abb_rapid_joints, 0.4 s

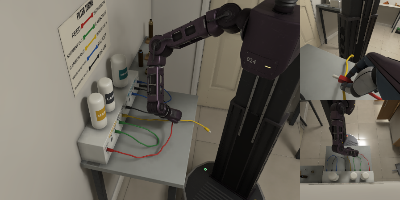R joints 36 56 -92 82 95 -72 -91, 188 -307 889, -40 -38 -84, -55 83 -11, 3, tips 14 28 105, 13 50 105, 5 38 53, -9 35 47, -18 34 43. Torso joints 899. Base. Camera 984 239 1851, -56 -49 -67, -66 75 0
MoveAbsJ [35.5,55.9,-91.9,81.9,94.9,-71.5,-91.0], vmax, fine, tool0;
g_MoveTo 3.4;
Set_thumb [14.3,28.0,104.6];
Set_index [13.4,50.4,105.0];
Set_middle [5.4,37.6,52.6];
Set_ring [-8.7,34.8,47.5];
Set_little [-18.1,34.4,43.1];
Set_torso [898.5];
Set_base [0.0,0.0,0.0];

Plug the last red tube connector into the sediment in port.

MoveAbsJ [53.6,50.4,-109.5,87.2,83.2,-73.7,-87.8], vmax, fine, tool0;
g_MoveTo 0.0;
Set_thumb [15.3,39.9,100.6];
Set_index [15.2,39.2,100.9];
Set_middle [5.4,37.6,52.5];
Set_ring [-8.6,36.5,46.9];
Set_little [-18.1,35.4,43.1];
